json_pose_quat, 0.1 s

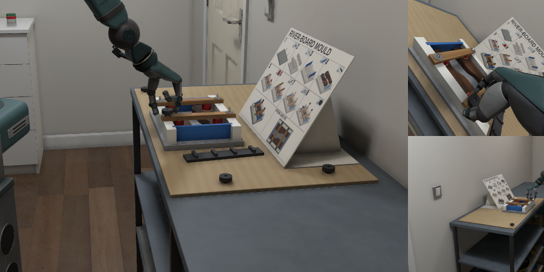R 332 -388 965, 0 0 -100, 55 -84 0, 25, tips 15 19 125, 15 75 125, 6 43 74. Base. Camera -1094 -648 1405, 94 10 -34, 12 -99 2
{"arm": {"position": [0.332, -0.388, 0.965], "rotation": [0.001, -0.959, -0.285, -0.001], "gripper": 0.025, "thumb": [0.015, 0.019, 0.125], "index": [0.015, 0.075, 0.125], "middle": [0.006, 0.043, 0.074]}, "base": [0.000, 0.000, 0.000]}

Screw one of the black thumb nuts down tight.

{"arm": {"position": [0.329, -0.392, 0.965], "rotation": [0.001, -0.960, -0.279, 0.000], "gripper": 0.023, "thumb": [0.015, 0.020, 0.125], "index": [0.015, 0.074, 0.126], "middle": [0.006, 0.044, 0.074]}}
